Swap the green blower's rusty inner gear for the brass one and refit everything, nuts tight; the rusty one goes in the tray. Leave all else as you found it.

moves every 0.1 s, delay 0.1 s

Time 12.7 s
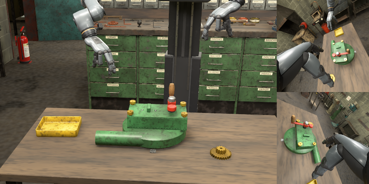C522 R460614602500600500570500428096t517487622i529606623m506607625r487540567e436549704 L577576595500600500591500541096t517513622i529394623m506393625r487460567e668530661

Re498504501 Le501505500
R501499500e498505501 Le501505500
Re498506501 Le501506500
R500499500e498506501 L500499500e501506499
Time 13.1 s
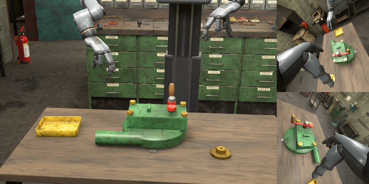C522 R460614602500600500570500428096t517487622i529606623m506607625r487540567e436551705 L577576595500600500591500541096t517513622i529394623m506393625r487460567e668532661

Re497507501 Le500507499
Re497507501 Le500507499
Re497508501 Le500508499
Re497509501 Le500509499
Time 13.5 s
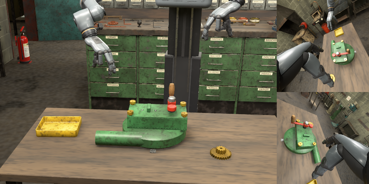C522 R460614602500600500570500428096t517487622i529606623m506607625r487540567e434554705 L577576595500600500591500541096t517513622i529394623m506393625r487460567e668535660

Re497510501 Le500510499
Re497510501 Le500511499
Re497511501 Le500512498
Re497511501 Le499512498
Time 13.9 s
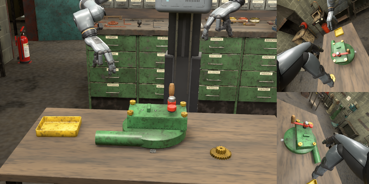C522 R460614602500600500570500428096t517487622i529606623m506607625r487540567e433559705 L577576595500600500591500541096t517513622i529394623m506393625r487460567e668540660

Re497511501 Le499513498
Re497511500 Le499513498
Re497512500 Le499514498
Re497513500 Le499515497
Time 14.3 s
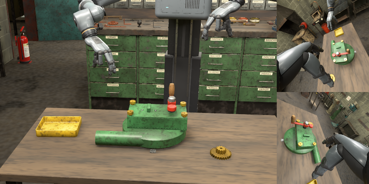C522 R460614602500600500570500428096t517487622i529606623m506607625r487540567e432564706 L577576595500600500591500541096t517513622i529394623m506393625r487460567e668546659

Re498514500 L500499500e498515497
Re498513500 Le498514497
Re498512500 Le498514497
R500500501e498512499 Le498514496
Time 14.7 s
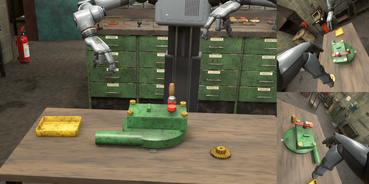C522 R460614602500600500570500428096t517487622i529606623m506607625r487540567e431569705 L577576595500600500591500541096t517513622i529394623m506393625r487460567e667552657

Re498513499 Le497515496
Re498513499 Le497516496
Re499514498 Le496516495
Re499513498 Le497514496
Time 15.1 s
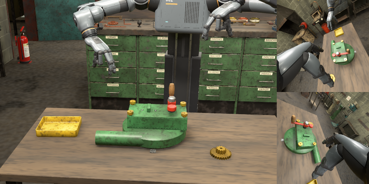C522 R460614602500600500570500429096t517487622i529606623m506607625r487540567e430575705 L577576595500600500591500541096t517513622i529394623m506393625r487460567e666559655

Re499512498 Le497514496
Re499512498 Le496514496
Re499513498 Le496514495
Re499514497 Le495515495
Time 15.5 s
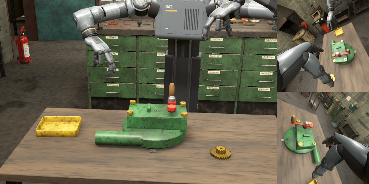C522 R460614602500600500570500429096t517487622i529606623m506607625r487540567e430581704 L577576595500600500591500541096t517513622i529394623m506393625r487460567e664565653

Re499514497 Le495516494
Re500515497 Le494516494
Re500514497 Le495514495
Re500513497 Le495513495
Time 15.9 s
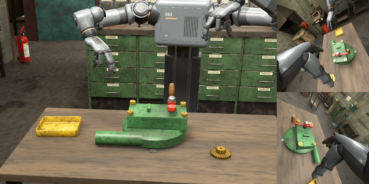C522 R460614602500600500570500429096t517487622i529606623m506607625r487540567e429587703 L577576595500600500591500541096t517513622i529394623m506393625r487460567e662571651

Re500512497 Le495513495
Re500512497 L500500500e495512495
Re500512496 Le495512496
Re500514496 Le494513495
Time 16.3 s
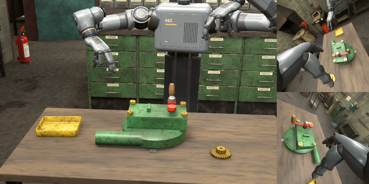C522 R460614602500600500570500429096t517487622i529606623m506607625r487540567e430592701 L577576595500600500591500541096t517513622i529394623m506393625r487460567e659577648

Re501515495 Le493514494
R500500500e501513496 Le494512495
Re500510496 Le495509496
Re500509497 Le495508497
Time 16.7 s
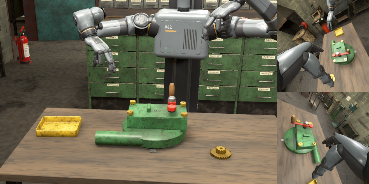C522 R460614602500600500570500429096t517487622i529606623m506607625r487540567e430598699 L577576595500600500591500541096t517513622i529394623m506393625r487460567e656582646

hold
Re501507497 Le497506498
Re501508497 L500501500e496507497
R500502500 Le497507498
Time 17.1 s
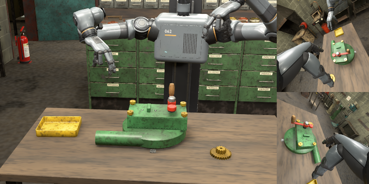C522 R460614602500600500570500429096t517487622i529606623m506607625r487540567e430601698 L577576595500600501591500541096t517513622i529394623m506393625r487460567e655584645

hold
Re500503499 Le499503499
Re500503499 Le499503499
hold
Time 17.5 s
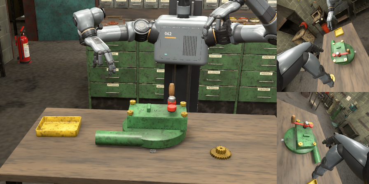C522 R460614602500600500570500429096t517487622i529606623m506607625r487540567e430602697 L577576595500600501591500541096t517513622i529394623m506393625r487460567e654585644

hold
hold
R501508500500494500500t500504501i500496501m500496500 L492510500499510500500t500496501i500504501m500504500
R502516498500486501500t500510502i499491501m500490500 L484521499499522500500t500490502i499509501m500510500
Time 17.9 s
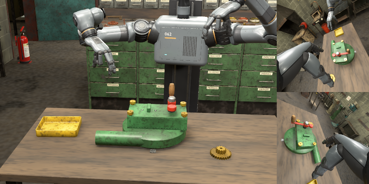C522 R460615602500600500573500431096t517488622i529605624m506606625r487540567e430603697 L576577595500600500593500536096t517512622i529395624m506394625r487460567e653586643

R501525495500477501500t500511501i499489501m500488500 L476532496500532500500t500489501i499511501m500512500
R502531493500471500500t500512501i499488500m500488500 L471538495501538500500t500488501i499512500m500512500
R503533494501469500500t500512500i499488500m500488500 L468541496500542500500t500488500i499512500m500512500
R503531495501470500500t500512500i499489500m500488500 L467541497499544500500t500488500i499511500m500512500
